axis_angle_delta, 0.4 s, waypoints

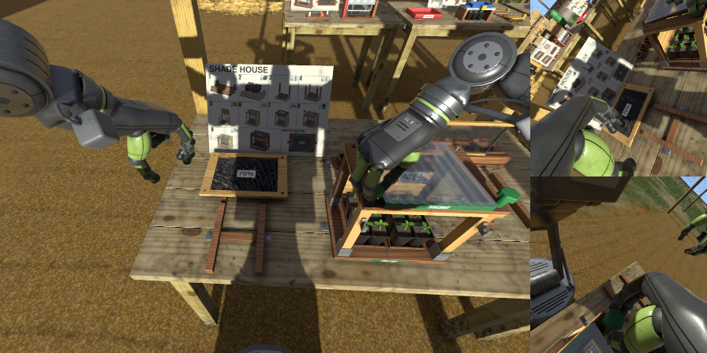R 385 -181 272, -2 -1 -100, -39 92 0, 21, tips 15 26 124, 24 62 126, 6 61 125, -10 40 59, -21 40 53. L 383 176 318, 2 3 -100, -81 58 0, 44, tips 16 -17 124, 24 -76 125, 6 -76 125, -10 -40 66, -21 -39 60. Base. Head 2 48. Camera 102 3 608, 67 3 -74, 4 -100 0

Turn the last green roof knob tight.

right position: 0.1 0.0 0.0; rotation: -0.02 -0.01 -1.00 46.1; gripper: 0.6; thumb: 0.3 1.9 -0.5; index: -0.2 -1.0 -0.3; middle: 0.1 -0.6 -0.2; ring: -0.1 0.2 -0.2; little: 0.0 0.1 -0.1
left position: 0.0 0.0 0.0; thumb: 0.0 0.0 0.0; index: 0.0 0.0 0.0; middle: 0.0 0.0 0.0; ring: 0.0 0.0 0.0; little: 0.0 0.0 0.0
base: 0.0 0.0 0.0
